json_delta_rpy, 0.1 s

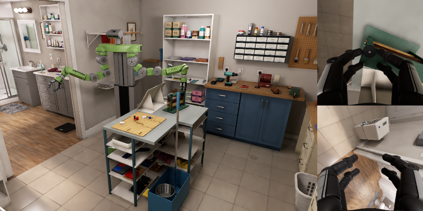R 547 -553 265, 56 -43 -70, 56 -43 71, 53, tips 19 -34 146, 18 35 146, -18 35 146, -18 -34 146. L -4 782 210, 0 0 -100, 99 -14 0, 33, tips 19 24 147, 18 -24 147, -18 -24 146, -18 24 147. Base. Camera 2360 1094 896, -91 -23 -35, -25 97 1

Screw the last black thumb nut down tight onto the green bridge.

{"left": {"position": {"x": 1.9, "y": 0.2, "z": 0.3}, "rotation": {"roll": 0.0, "pitch": 0.1, "yaw": 6.5}}}
